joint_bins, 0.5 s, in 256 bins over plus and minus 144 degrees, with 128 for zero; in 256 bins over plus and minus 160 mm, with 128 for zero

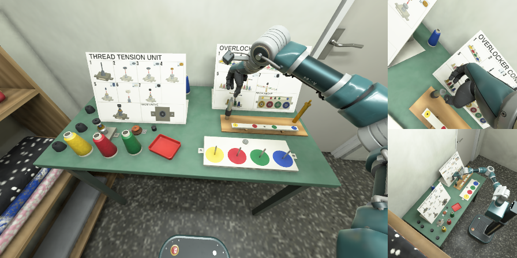R joints 92 45 -78 93 -109 73 -145, 635 -133 165, 0 0 -100, 97 25 0, 40, tips 15 19 124, 24 74 125, 6 74 125, -10 40 67, -21 39 60. Torso joints 555. Base. Head 3 49. Camera 131 1 493, 65 4 -76, 5 -100 0

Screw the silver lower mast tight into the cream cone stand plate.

121 129 126 130 122 121 130 105 128 128 128 128 128 128 128 128 128 128 128 128 128 128 128 128 128 128 128 128 128
